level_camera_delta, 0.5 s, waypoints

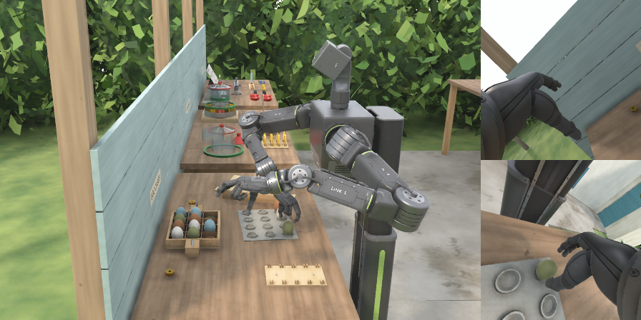R 184 806 1737, 0 100 0, 77 0 -64, 54, tips 12 6 105, 20 73 105, 6 73 106, -8 34 55, -18 33 50. L -16 561 1303, -57 82 4, 82 57 -5, 81, tips 13 11 103, 20 -89 104, 5 -90 105, -8 -34 56, -18 -32 50. Base. Camera 882, 0 32 95, 100 0 0

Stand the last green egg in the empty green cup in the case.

R499538501500500500488t500505500i500493500m499493500r500500500l500500500 L500500500t500500500i500500500m500500500r500500500l501500500 B500500500
